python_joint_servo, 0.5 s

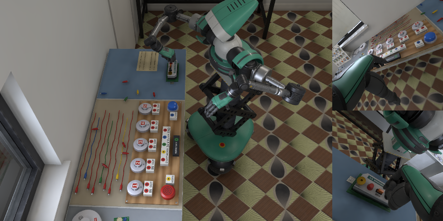R joints 98 68 -88 113 131 -102 -99, 329 -228 103, -9 1 -100, -86 51 9, 0, tips 21 45 80, 17 49 125, 6 44 74, -10 40 66, -22 39 60. L joints 99 110 -58 128 106 -77 7, 359 376 245, 0 0 -100, -97 26 0, 96, tips 15 12 123, 21 -106 124, 4 -106 125, -13 -107 122, -28 -104 102. Torso joints 216. Base. Camera 1049 1259 1563, -26 -59 -77, -89 45 -4
right.servo_j([1.716, 1.191, -1.533, 1.974, 2.291, -1.787, -1.721])
right.gripper.move(0.000)
right.move_thumb(0.021, 0.045, 0.080)
right.move_index(0.017, 0.049, 0.125)
right.move_middle(0.006, 0.044, 0.074)
right.move_ring(-0.010, 0.040, 0.066)
right.move_little(-0.022, 0.039, 0.060)
left.servo_j([1.724, 1.922, -1.015, 2.237, 1.850, -1.352, 0.125])
left.gripper.move(0.096)
left.move_thumb(0.015, 0.012, 0.123)
left.move_index(0.021, -0.106, 0.124)
left.move_middle(0.004, -0.106, 0.125)
left.move_ring(-0.013, -0.107, 0.122)
left.move_little(-0.028, -0.104, 0.102)
torso.move(0.216)
base.move(0.000, 0.000, 0.000)

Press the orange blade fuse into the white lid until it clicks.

right.servo_j([1.653, 1.308, -1.582, 1.864, 2.501, -1.636, -1.588])
right.move_index(0.018, 0.049, 0.125)
right.move_little(-0.021, 0.039, 0.060)
left.servo_j([1.723, 1.923, -1.018, 2.237, 1.849, -1.349, 0.124])
